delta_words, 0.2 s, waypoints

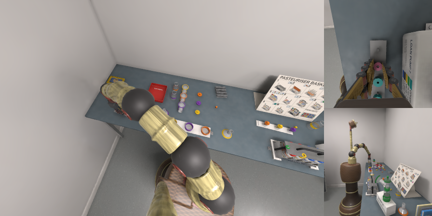R -321 861 431, 1 100 0, 27 0 96, 22. Base. Camera 891, 0 88 47, 100 -1 0

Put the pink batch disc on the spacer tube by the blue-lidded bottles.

R up 20 away 1 tipaway 0 close 5 B500500500
